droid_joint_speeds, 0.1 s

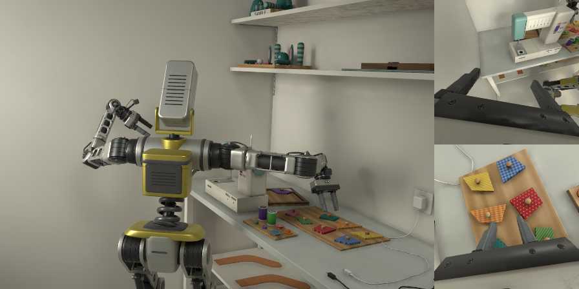R joints 92 109 -99 98 -112 109 140, 149 -635 79, -48 -24 -84, -45 89 0, 43. L joints 62 45 -12 90 -80 100 -46, 489 238 317, 28 -77 -57, -96 -18 -23, 110. Torso joints 321. Base. Camera -1688 -405 646, 98 13 -17, 14 -99 3

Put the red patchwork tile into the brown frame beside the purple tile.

[-0.67, 0.34, 0.47, 0.01, 0.67, -0.10, 0.76, 0.61, 0.17, 0.05, -0.13, -0.07, 0.08, -0.02, 0.04, 0.00, -0.040, 0.000, 0.000, 0.00]
